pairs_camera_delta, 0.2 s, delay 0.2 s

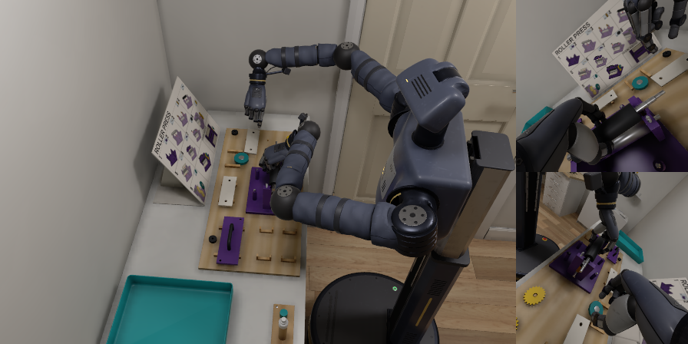R 8 -191 1762, 0 68 73, -10 73 -68, 14, tips 15 26 124, 15 68 126, 6 43 74, -10 40 66, -21 39 60. L 59 -13 1652, 0 67 74, 100 6 -6, 29, tips 16 -24 125, 24 -68 126, 7 -67 125, -10 -43 56, -22 -42 51. Base. Camera 2147, 0 -68 -73

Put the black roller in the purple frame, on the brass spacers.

R: position x=+0 y=+0 z=-1 grip=+1 thumb thumb_x=+0 thumb_y=+0 thumb_z=+0 index index_x=+0 index_y=+0 index_z=+0 middle middle_x=+0 middle_y=+0 middle_z=+0 ring ring_x=+0 ring_y=+0 ring_z=+0 little little_x=+0 little_y=+0 little_z=+0 | L: position x=+0 y=+13 z=+13 grip=-15 thumb thumb_x=+4 thumb_y=-36 thumb_z=-14 index index_x=-2 index_y=+19 index_z=-6 middle middle_x=-2 middle_y=+19 middle_z=-8 ring ring_x=+0 ring_y=+0 ring_z=+0 little little_x=+0 little_y=+0 little_z=+0 | base forward=+0 left=+0 turn_left=+0.0
